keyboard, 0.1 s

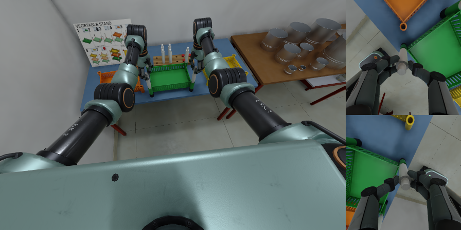R 140 524 584, 4 100 -3, 58 -4 -81, 13, tips 0 -15 144, 12 16 146, -12 15 145. L -158 524 532, -2 100 -2, 53 3 85, 13, tips 0 15 144, 12 -16 146, -12 -14 145. Base. Camera 725, 0 89 45, 100 0 0

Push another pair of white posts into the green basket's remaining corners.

R> f3 x13 L> f4 w1 x13
